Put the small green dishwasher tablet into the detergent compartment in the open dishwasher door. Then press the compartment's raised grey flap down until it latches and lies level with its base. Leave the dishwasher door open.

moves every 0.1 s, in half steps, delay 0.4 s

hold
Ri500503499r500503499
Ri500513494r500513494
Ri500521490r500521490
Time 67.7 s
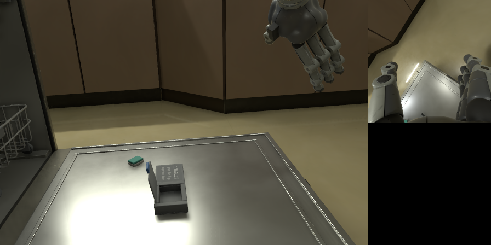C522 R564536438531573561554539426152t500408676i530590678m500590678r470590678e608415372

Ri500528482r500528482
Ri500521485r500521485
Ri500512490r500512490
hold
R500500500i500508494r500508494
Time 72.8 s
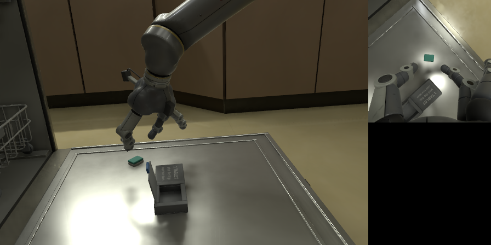C522 R467583437469591528566500575056t500459676i530624657m500538678r470624657e570476383

R482548514t500499500i500501499m500501501r500501499
R484540513t500500501
R486530511t500504501m500496501
R491524508t500504500
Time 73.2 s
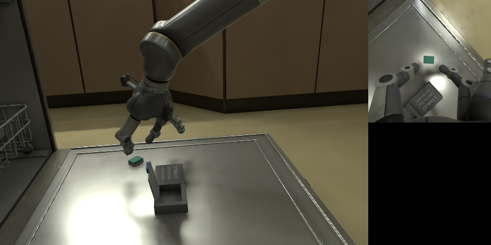C522 R465588438469591528567500575048t500462676i530624657m500533677r470624657e569484384

R494514503t500505500m500495500
R498506500t500506500m500494500
Rm500494500
Rt500505500m500494500
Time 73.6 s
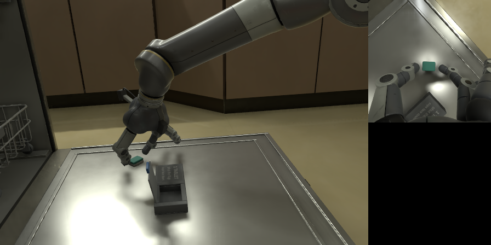C522 R462597441469591528567500574047t500463676i530624657m500533678r470624657e569505383

Rt500501499m500498499
Rt500505498i500497503m500493497r500497503
Rt500508497i500494505m500487495r500494505
Rt500510497i500493506m500485495r500493506
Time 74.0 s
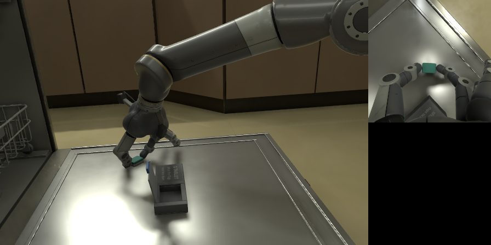C522 R461599441469591528567500574034t500469676i530625657m500526679r470625657e570513382

Rt500508498i500492506m500489496r500492506
R500488498t500504499i500492506m500494498r500492506
R501470496i500492506r500492506
R506446491i500492505m500493498r500492505
R511428484i500492505m500493498r500492505
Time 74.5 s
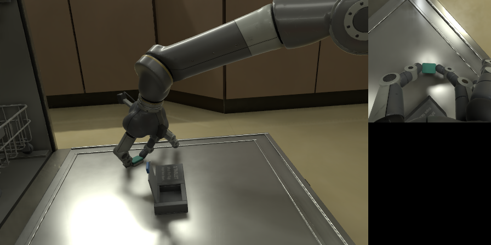C522 R461599441469591528567500574031t500470675i530620661m500524678r470620661e570513382

R514414479500498500500t500505499i500492505m500491498r500492505
R522418467502490498500i500492505r500492505
R528432456503482495500i500492504r500492504e522388498
R532454447503474495500m500493498e531402500
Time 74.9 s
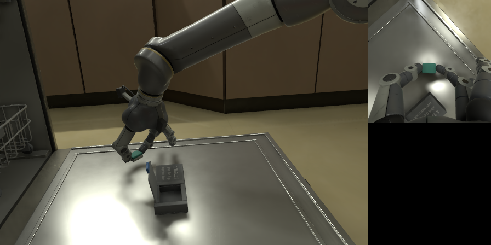C522 R462593440469591528567500574032t500470675i530611667m500525678r470611667e569497383

R536476442503468495500t500506499i500496502m500492498r500496502e529420501
R537488440503464495500t500507498i500497502m500490497r500497502e526434499
R538494442503464495500t500508498i500497502m500488496r500497502e527444501
R536496442503464495500t500509498m500487496e525454505
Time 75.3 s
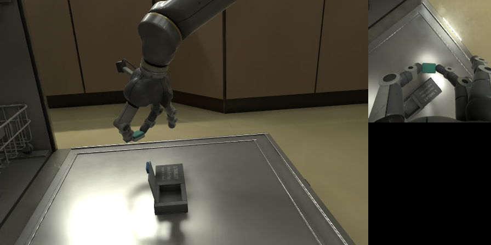C522 R466576433467590528561498579032t500470676i530602673m500525678r470602673e571469382

R536496442505464495500t500510497i500498501m500485495r500498501e523460506
R536498442505464495500e525464505
R534500445503466495500e523470506
R533508449503468495500i500499500r500499500
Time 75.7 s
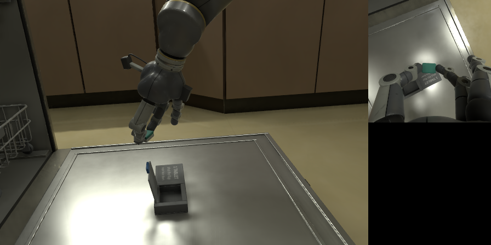C522 R474572420463590522538494592031t500470676i530597675m500525678r470597675e578453382

R528522454504470497500
R520546466502478498500
R513564481500488498500
R506564491
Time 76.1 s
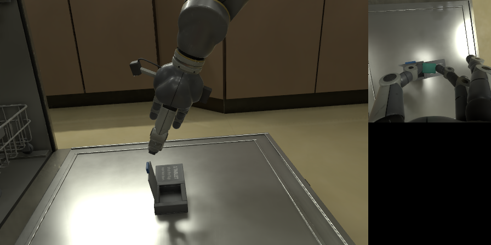C522 R481571409461591516515489598031t500471676i530596676m500525678r470596676e583445382

R502548498t500506498m500490497
R500524500500500500500t500503499i500502499m500494498r500502499
Ri500504498r500504498
Rt500504499i500506498r500506498
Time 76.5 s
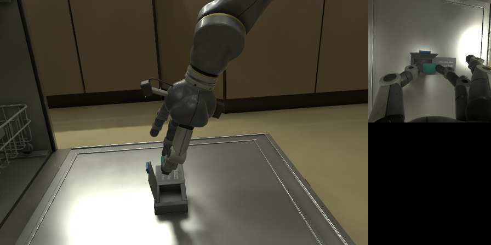C522 R486580399460591510494487599031t500471676i530595676m500525678r470594676e582447383

Ri500505498r500505498
R500502500
R500514500500498500500i500502499r500502499
R500524500
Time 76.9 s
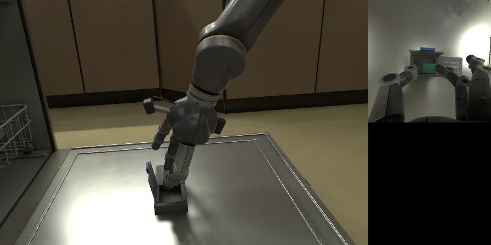C522 R487587399460591510494487599032t500470676i530595676m500525678r470595676e580451383

R500526502500498500500
R500520500
R502516500
R500512500t500503499m500496499
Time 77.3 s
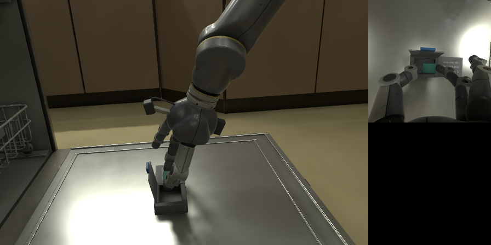C522 R486588399460591509493487599032t500470676i530601674m500525678r470601674e579451383

R500506500t500501500m500499500
Rt500499500m500501500
Rt500497500m500502500
Rt500497500m500503500
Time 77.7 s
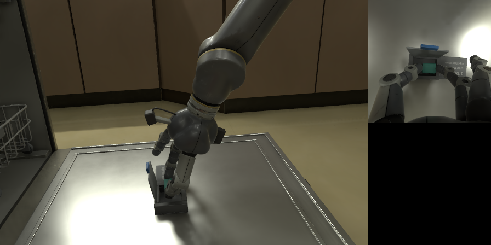C522 R487593399460591509493487599032t500470676i530602673m500525678r470602673e578455383

hold
Rt500499500i500507496m500503500r500507496
Ri500515490r500515490
Ri500516489m500502500r500516489
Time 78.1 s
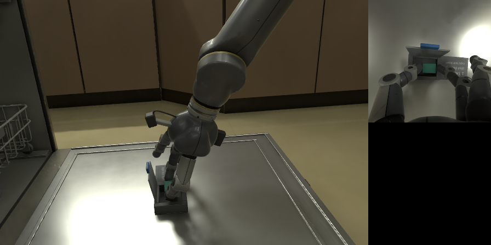C522 R487594399460591509493487599035t500469676i530602673m500527678r470602673e577455383

Ri500514489r500514489
Ri500510492r500510492
hold
Ri500504497r500504497
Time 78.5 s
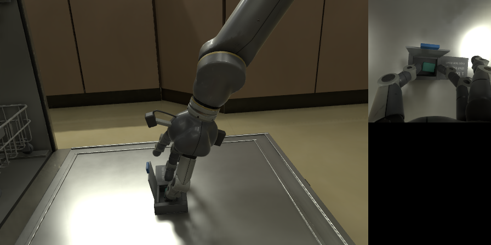C522 R487594399460591509493487599039t500467676i530608670m500530678r470608670e577455383

R500496500t500498500m500502500
R500480500i500501499r500501499
R500456498498500500500m500502500
R497432496490502500500
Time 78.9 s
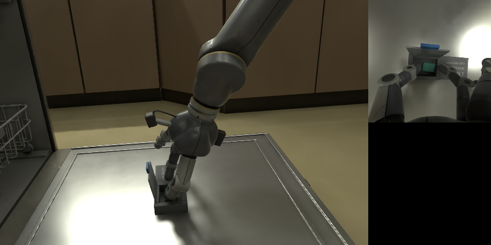C522 R487594399460591509493487599040t500467676i530622659m500531678r470622659e577455383

R493422495484502499500
R480430494483502497500e538490550
R466448492487500498500t500504500m500496500e517510535
R446476494492500500500t500503500i500499501m500495499r500499501
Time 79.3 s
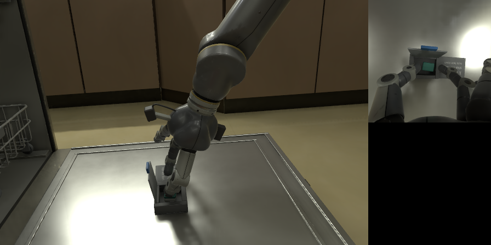C522 R487591399460591509492487599043t500465676i530624657m500532678r470624657e579452383

R434496494t500504500i500501500m500496500r500501500
R446520494t500503500i500499501m500495499r500499501
R465536499t500507498i500494505m500490497r500494505
R488546500t500501500i500499500m500501500r500499500
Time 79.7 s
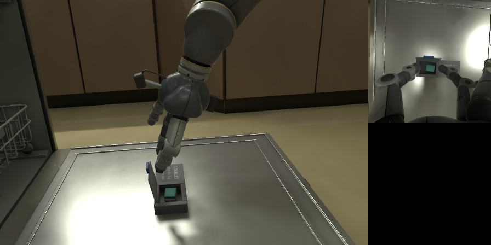C522 R482574397461592499494498600044t500465676i530624657m500532678r470624657e586449392

R506542501i500505496m500503501r500505496
R529526503i500505496r500505496
R545512503i500505496r500505496
R554504504i500504496r500504496
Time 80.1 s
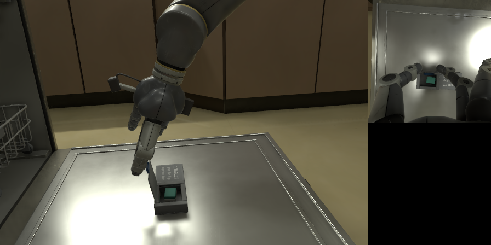C522 R471578396461592498494500600033t500470676i530621660m500526677r470621660e580460391

R554510504i500503497r500503497
R549516503
R543522502i500504496r500504496
R533524502
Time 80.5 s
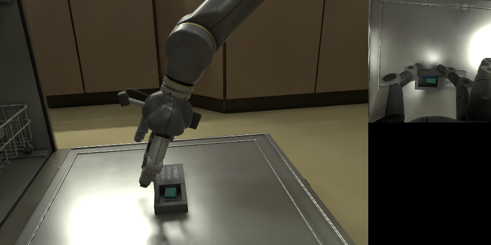C522 R475584397461592498494500600034t500470676i530621660m500528678r470621660e581459392

R525524503
R515520501
R506518501
R504516499
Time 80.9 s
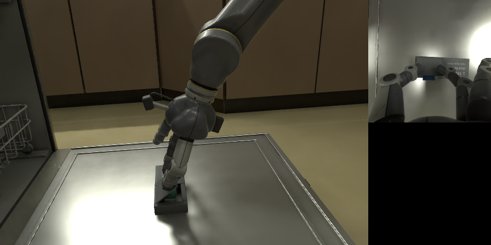C522 R487587397460592498494499600035t500470676i530621660m500528678r470621660e585454394

R504516499
R504516499500500498500
Rt500498501
hold
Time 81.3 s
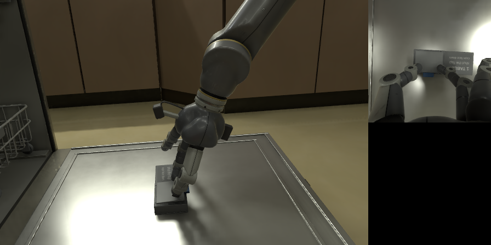C522 R491592398461592498494500600035t500470676i530622660m500528678r470622660e584456395

Rt500498501
R504516499
R504520499t500497501
R504524499
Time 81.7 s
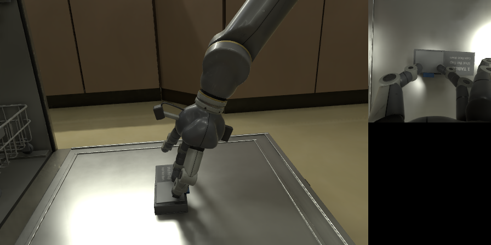C522 R491592398460592497494500600034t500470675i530622660m500528678r470622660e585456396

R504526499t500497502
hold
Rm500502501
hold
R502518500t500492502m500508501
R504506499t500481501m500518500
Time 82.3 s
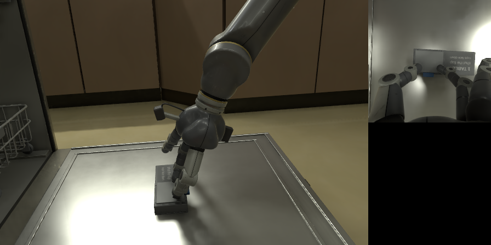C522 R491593398460592497494501600035t500469675i530622660m500528678r470622660e585457396

R506488499t500473501m500526500
R510458498t500473499m500524499
R514430499t500489499m500508500e530446498
R525420501t500501499m500498500
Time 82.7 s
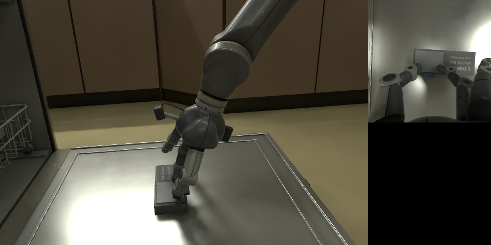C522 R491593398461592497494501600037t500469676i530622660m500530678r470622660e585457396

R531422502t500506500m500494501
R531422500t500506500
R529430503
R521446502m500499500
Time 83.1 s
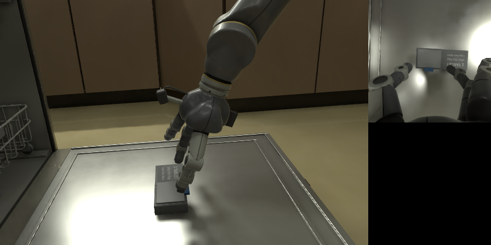C522 R493584398461592498494500600085t500444676i530622660m500553678r470622660e589449395

R515466501
R508486500
R502496500
hold
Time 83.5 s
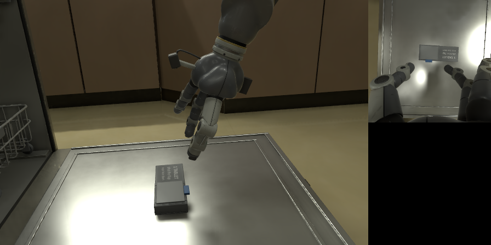C522 R500567398461592498494499600074t500450676i530622660m500547678r470622660e599436394

hold
hold
hold
hold
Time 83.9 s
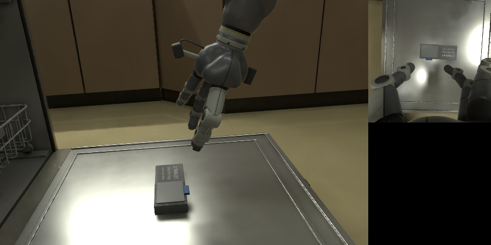C522 R502563398461592498494500600073t500451676i530622660m500547678r470622660e602433394

hold
hold
hold
hold
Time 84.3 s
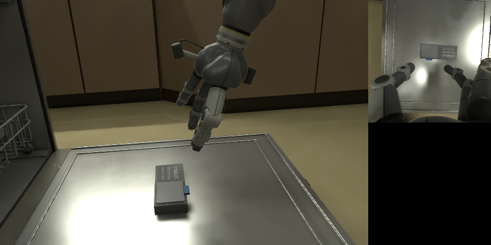C522 R502563398461592498494500600073t500451676i530622660m500547678r470622660e602433394

hold
hold
hold
hold
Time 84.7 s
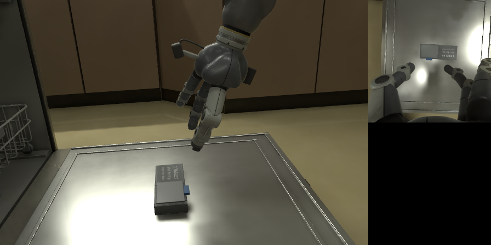C522 R502563398461592498494500600073t500451676i530622660m500547678r470622660e602433394

done
